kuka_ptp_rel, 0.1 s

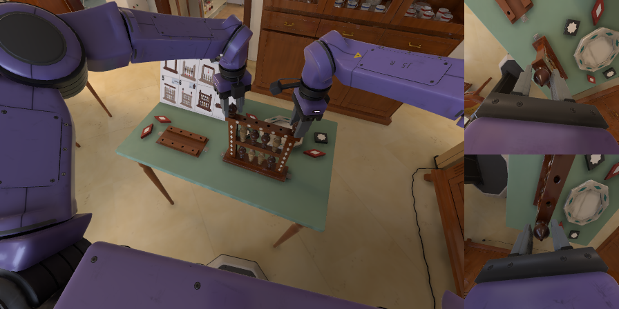R joints 120 26 64 88 88 96 -83, 531 -97 278, 0 0 -100, 96 29 0, 38. L joints 127 16 47 78 108 87 52, 568 106 277, 0 0 -100, 59 -81 0, 38. Torso joints 751. Base. Camera 120 14 696, 55 11 -83, 20 -98 0

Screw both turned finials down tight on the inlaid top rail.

R: PTP_REL {A1 0.02, A2 -0.01, A3 -0.03, A4 0.04, A5 0.03, A6 -0.08, A7 -10.28}
L: PTP_REL {A1 0.43, A2 -0.41, A3 -0.76, A4 -0.01, A5 1.02, A6 -0.41, A7 11.54}
